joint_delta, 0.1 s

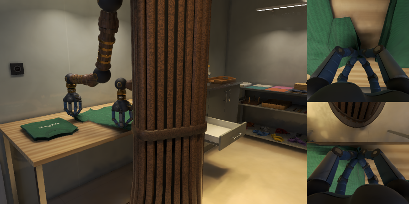R joints -27 -1 -34 95 -1 -94 -10, 300 154 841, 0 0 -100, 34 94 0, 7, tips 0 -15 174, 10 0 171, 2 11 171, -12 -1 172. L joints 3 24 28 66 -11 -88 -48, 666 456 847, 0 0 -100, -94 34 0, 10, tips 0 16 174, 10 1 171, 0 -13 172, -13 1 172. Torso joints 605. Base. Camera -1071 449 1319, 91 -34 -22, -35 -94 0

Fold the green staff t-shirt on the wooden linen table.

R502497502506502499496493t500520486i472499478m498472479r529501478 L495495499522504487501490t500479486i474499480m500529478r529499478 B500500500
